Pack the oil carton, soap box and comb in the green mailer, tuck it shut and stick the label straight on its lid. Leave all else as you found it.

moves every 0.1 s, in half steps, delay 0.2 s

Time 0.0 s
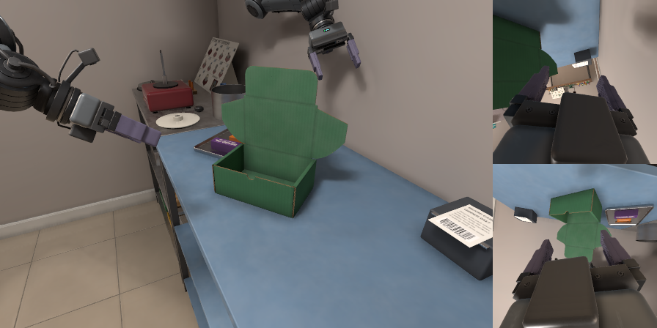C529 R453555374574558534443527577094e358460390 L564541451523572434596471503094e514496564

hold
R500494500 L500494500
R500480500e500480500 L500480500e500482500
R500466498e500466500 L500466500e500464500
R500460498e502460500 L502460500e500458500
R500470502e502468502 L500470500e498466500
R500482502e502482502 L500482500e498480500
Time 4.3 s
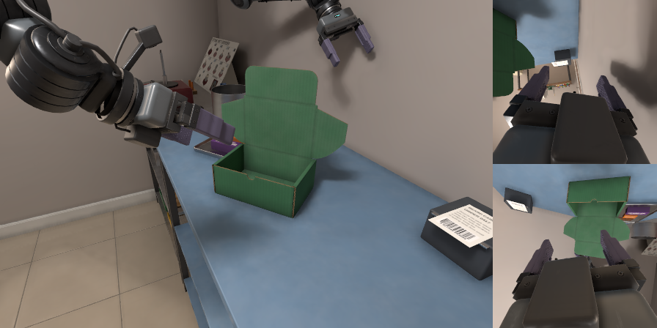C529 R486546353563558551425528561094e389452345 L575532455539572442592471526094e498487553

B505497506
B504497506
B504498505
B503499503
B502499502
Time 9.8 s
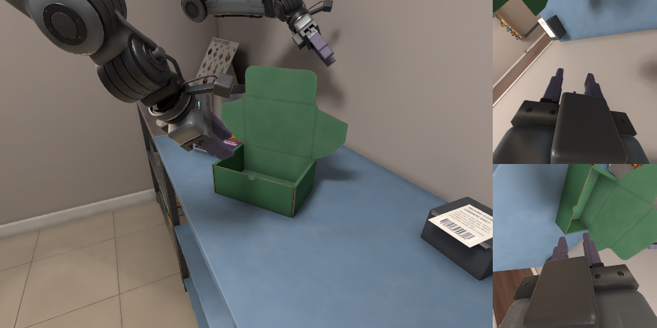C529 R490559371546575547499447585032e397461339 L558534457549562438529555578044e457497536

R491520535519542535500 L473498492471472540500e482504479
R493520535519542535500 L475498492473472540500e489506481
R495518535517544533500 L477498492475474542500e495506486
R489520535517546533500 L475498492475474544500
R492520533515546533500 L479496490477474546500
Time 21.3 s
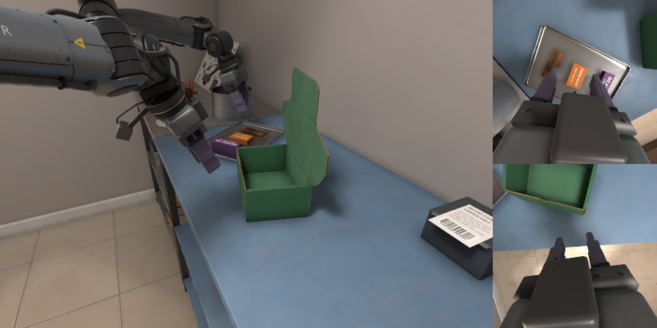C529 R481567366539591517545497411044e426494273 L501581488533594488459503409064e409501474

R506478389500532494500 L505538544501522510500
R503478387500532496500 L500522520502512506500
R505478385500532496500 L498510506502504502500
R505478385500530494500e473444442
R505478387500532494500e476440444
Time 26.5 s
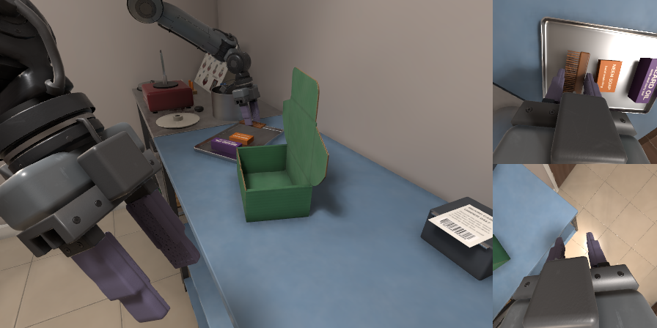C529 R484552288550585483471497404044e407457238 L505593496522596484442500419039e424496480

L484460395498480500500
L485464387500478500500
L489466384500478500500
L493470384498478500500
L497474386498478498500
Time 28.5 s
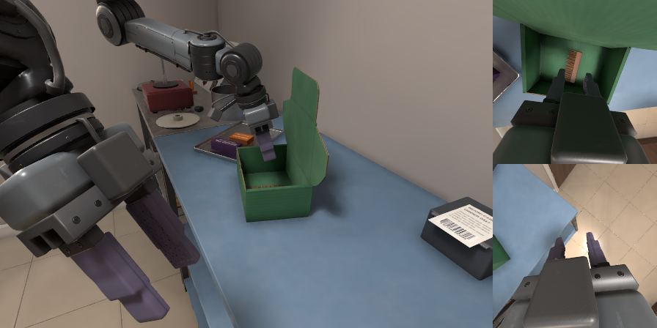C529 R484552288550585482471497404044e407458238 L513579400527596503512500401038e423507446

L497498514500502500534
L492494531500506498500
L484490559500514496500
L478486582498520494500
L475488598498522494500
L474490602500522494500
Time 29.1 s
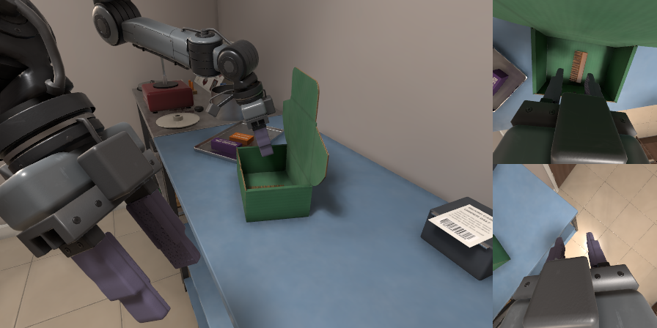C529 R484552287550585482471497404044e407457238 L510577410530596501504500400058e413507453

L474496604499524492500
L474502606499524492500
L474508604500522494500e464488529
L476512602498522494500
L476520602498524494500
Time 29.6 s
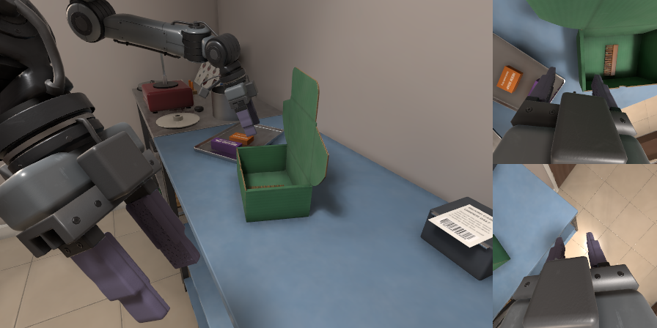C529 R484552288550585482471497404044e407457238 L503576438535593493482499402072e397505459

L474526602498524494500
L474530602500522494500
L475534598500522494500
L477536592498520494500
L478534584498518494500
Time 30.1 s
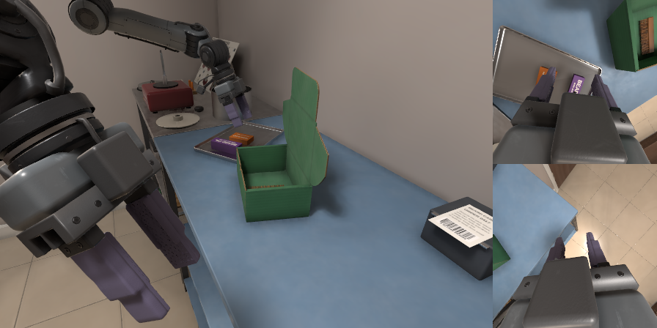C529 R484552288550585483471497404044e407457238 L496583467538591483461499408072e396499474

L485526561500514496500
L491516537500508498500
L495508516
hold
L500500500502500500500
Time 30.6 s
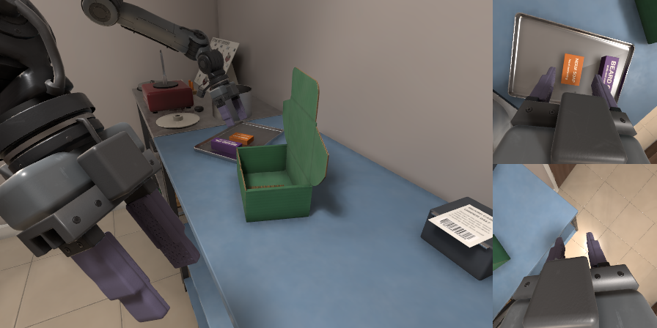C529 R484552288550585482471497404044e407458238 L491590484539589476449500414072e399496482

hold
L500502498500500500500
hold
hold
L504508498
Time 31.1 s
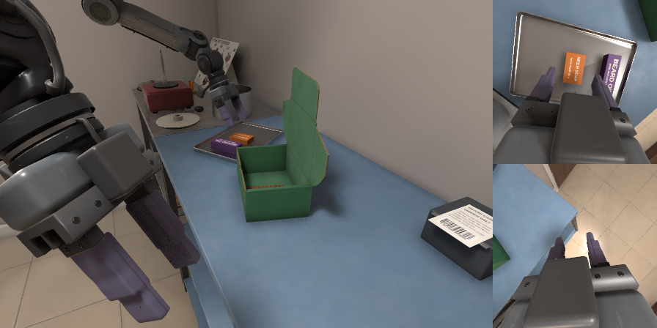C529 R484552288550585482471497404044e407458238 L491590484539589477449500414072e399496482

L508518495
L514532493
L517544491
L517542491
L513534491500500500497
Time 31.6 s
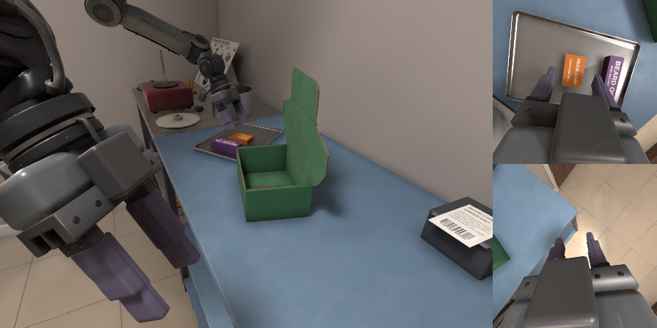C529 R484552288550585482471497404044e407458238 L494597482539589477449500414072e404498480

L508522493
L506512498
L502506500
L502502500500500500497
L500500500500500500497
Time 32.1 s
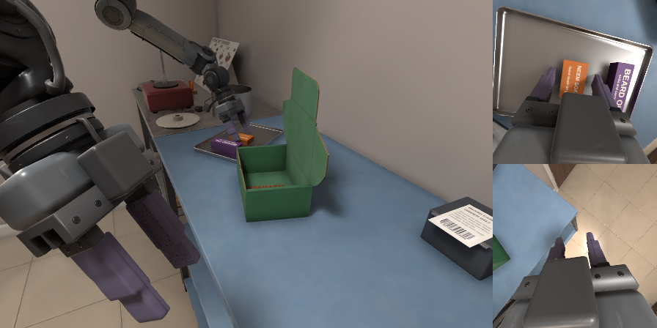C529 R484552288550585482471497404044e407458238 L496602481539589477449500414069e409499478

hold
L498500500500500500497
hold
L500500500500500500497
hold
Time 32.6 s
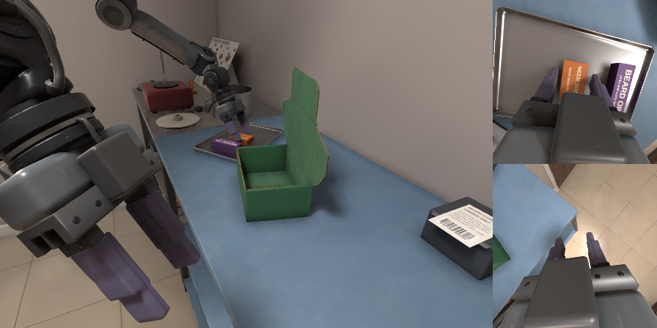C529 R484552288550585482471497404044e407458238 L496602481539589477449500414063e409499478

L500500500500500500497
L500500500
L500500500500500500497
hold
L500500500500500500497
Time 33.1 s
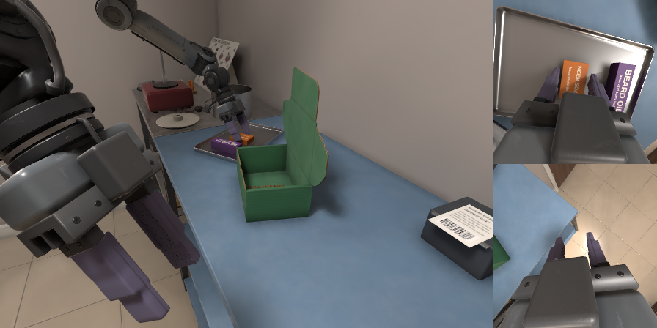C529 R484552288550585482471497404044e407458238 L496602481539589477449500414054e409499478

hold
L500500500500500500497
hold
L500500500500500500497
hold
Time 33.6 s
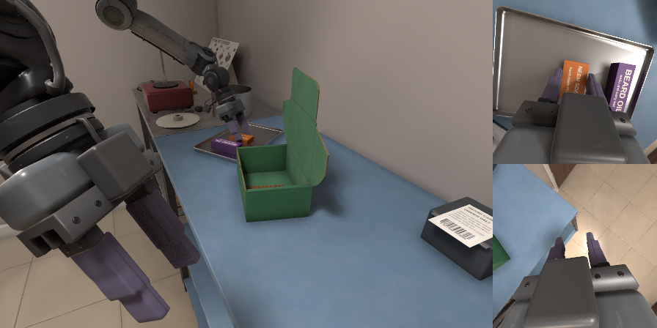C529 R484552288550585482471497404044e407458238 L496602481539589477449500414047e409499478

hold
L500500500500500500497
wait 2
L498490502
L496476502
L494458500500498500500
L494444494500496500500
L502438470500490500500
L512440445500484500500
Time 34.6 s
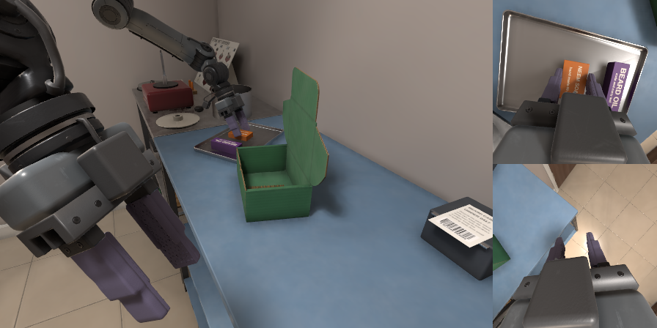C529 R484552288550585482471497404044e407458238 L495595481539589477450500413047e403498479

L520446420500480500500e466518450
L525450408500476500500
L526458400500474500500
L528462400500472498500
L528470398500472498500
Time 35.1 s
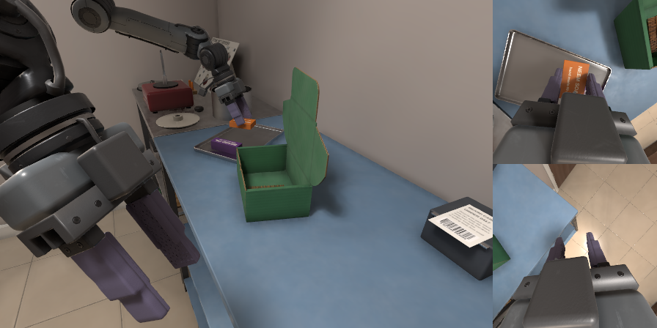C529 R484552288550585482471497404044e407458238 L500580462542589485466500406047e394502467

L526480396500472500500
L528488394500472500500
L530496393500472500500
L526506398500472500500
L523512406500474498500
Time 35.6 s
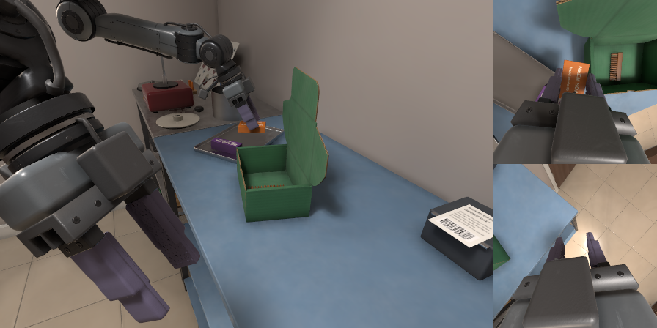C529 R484552288550585482471497404044e407458238 L507574433545589497493500400047e398506454

L517510431500480498500
L513506459500486500500
L507502483
L502500494
hold
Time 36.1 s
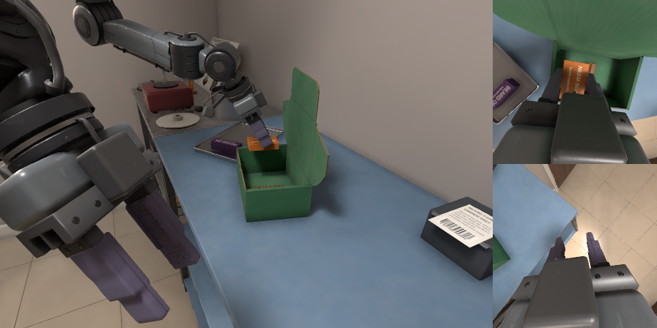C529 R484552288550585482471497404044e407458238 L513576414545589505511500401047e409508448

hold
L502514502
L506530502
L510550501
L510568501
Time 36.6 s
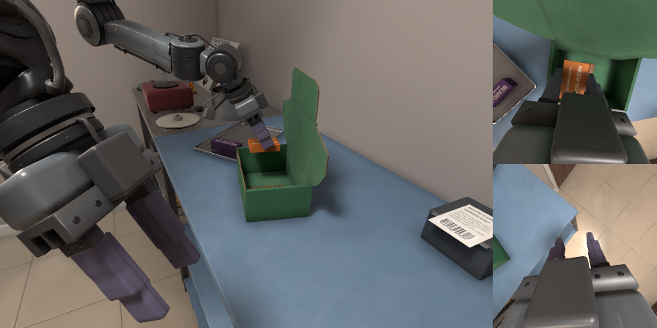C529 R484552288550585482471497404044e407458238 L513579414545589505511500401047e410508447

L508576501
L506574502
L506558500
L502542500
L502526500
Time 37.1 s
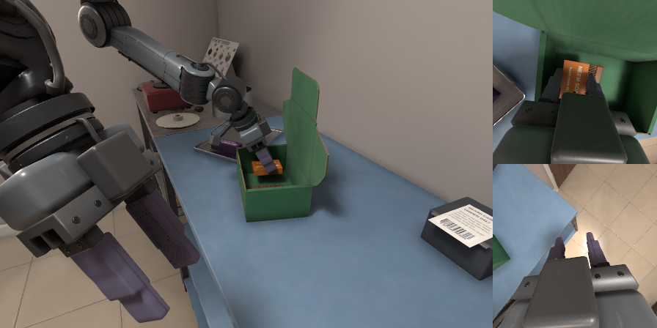C529 R484552288550585482471497404044e407458238 L515597414545589505511500401047e416508441

L500514500500500500510
hold
hold
hold
hold
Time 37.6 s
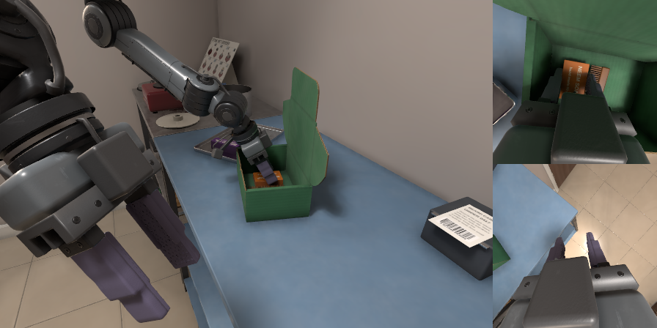C529 R484552288550585482471497404044e407458238 L516602414545589505511500401047e418508440

hold
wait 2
L498488500
L498470500
L496444500
L494424498e470500528
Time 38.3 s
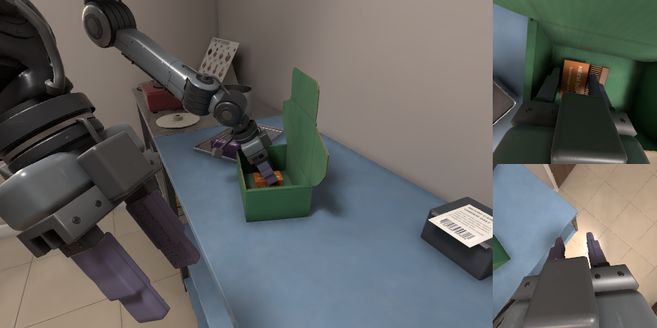C529 R484552288550585482471497404044e407458238 L515600414545589505511500401057e416508441

L488414499
L479414508
L465442535500506502500
L453470566500512504500
L445486588502518506500
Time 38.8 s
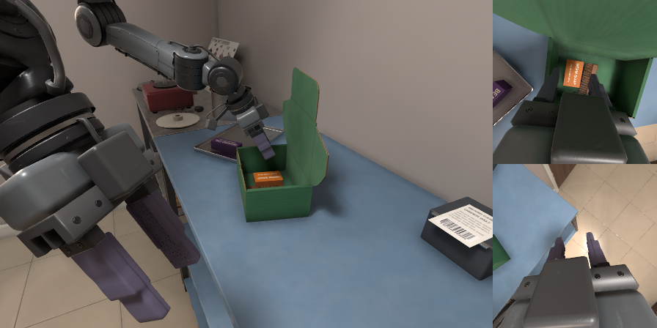C529 R484552287550585482471497404044e407458238 L511579415545589504511500401057e406508450

L445492592502522506500
L445496592503526508500
L443500593503532510500
L443502593501536512500
L441506591501540512500
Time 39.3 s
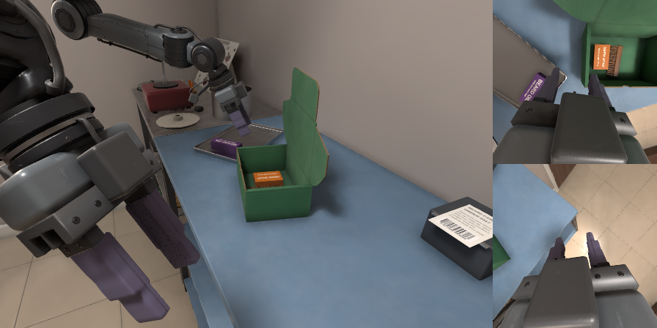C529 R484552288550585482471497404044e407457238 L496576439540592498490502401057e387503458

L444522583503540512500
L450540574503536514500
L466544553501528510500
L479540534500520506500
L489526515
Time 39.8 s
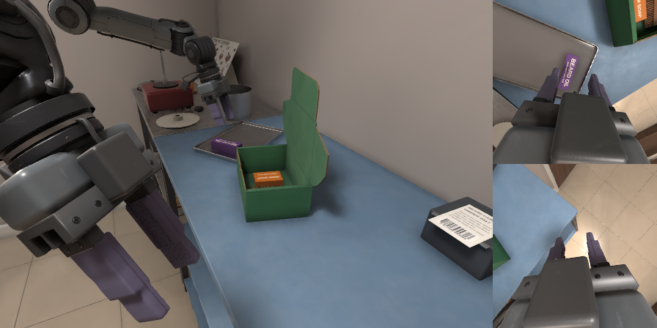C529 R484552288550585482471497404044e407458238 L481582462527596488456501410057e387500467

L496510504500502502500
hold
hold
L504508498
L506520496
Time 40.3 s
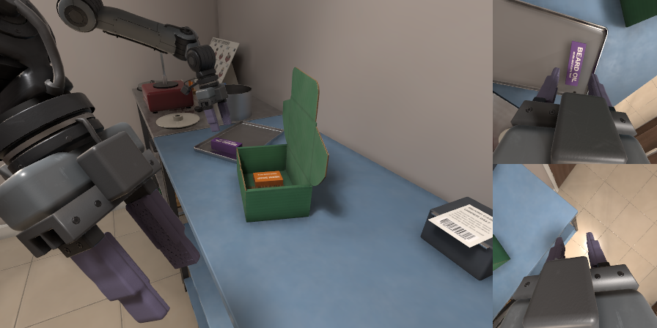C529 R484552288550585482471497404044e407458238 L479587465524596486450500413057e388499469

L510538493
L512552493
L512552493
L510542495500500500497
L506528498
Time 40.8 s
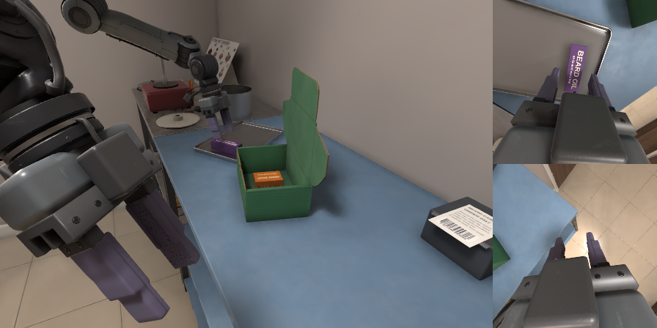C529 R484552288550585482471497404044e407458238 L482596464524596486450500413057e393501468

L504516498
L502508498
hold
L500500500500500500497
hold
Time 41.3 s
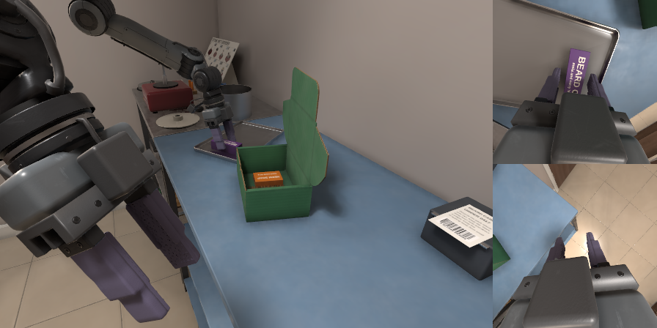C529 R484552288550585482471497404044e407458238 L483602463524596486450500413054e396502468

L500500500500500500497
hold
L500500500500500500497
hold
L500500500500500500497
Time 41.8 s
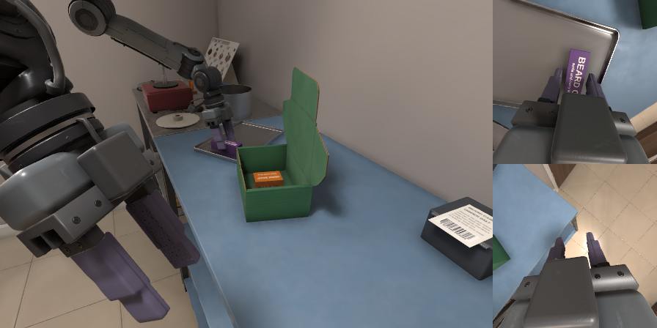C529 R484552288550585482471497404044e407458238 L483602463524596486450500413045e396502468

hold
L500500500500500500497
hold
L500500500500500500497
hold
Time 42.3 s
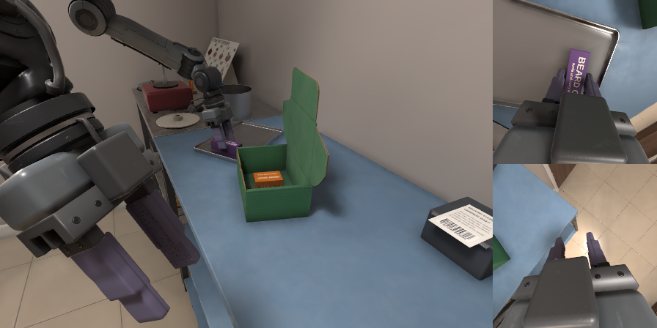C529 R484552288550585482471497404044e407458238 L483602463524596486450500413039e396502468

L500500500500500500497
hold
L500500500500500500497
hold
L500500500500500500497
hold
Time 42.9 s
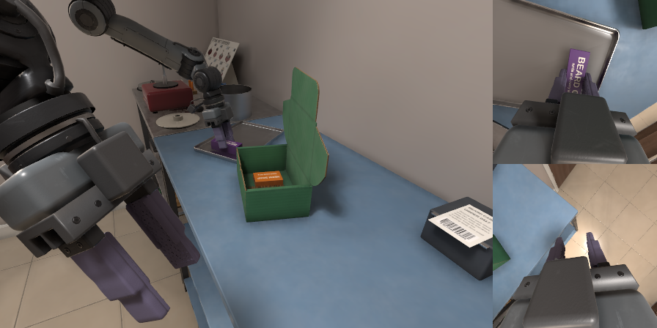C529 R484552288550585482471497404044e407458238 L483602463524596486450500413032e396502468

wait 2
L498488502
L496474502
L496454500
L499436492500498500500
L510426471500492500500
L522422448500486500500
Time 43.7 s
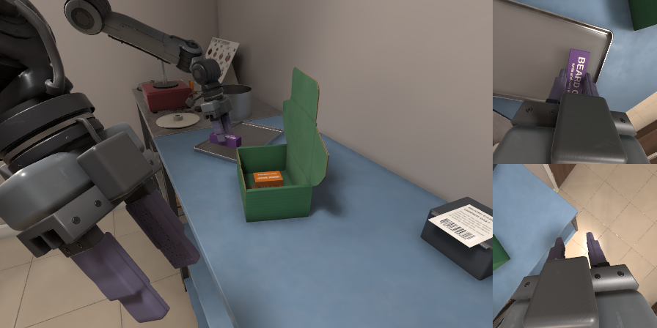C529 R484552288550585482471497404044e407458238 L482592462524596486451500413032e392501468

L531424427500482500500
L536426419500482500500
L539434413500480500500
L541442407500478500500
L543452400500476500500
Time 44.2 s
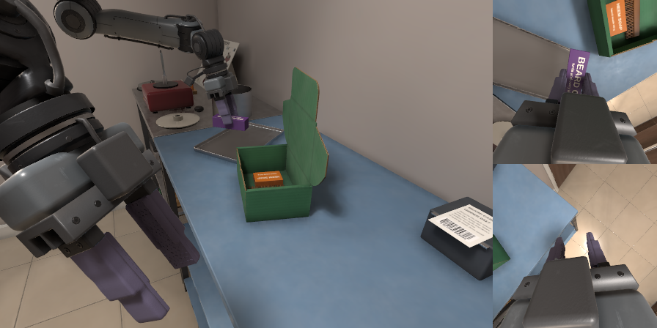C529 R484552288550585482471497404044e407458238 L491572443526596491466500406032e392505456

L544466398500474500500
L544482398500474500500
L544498394498474498500
L544516396498476498500
L543530400500476500500
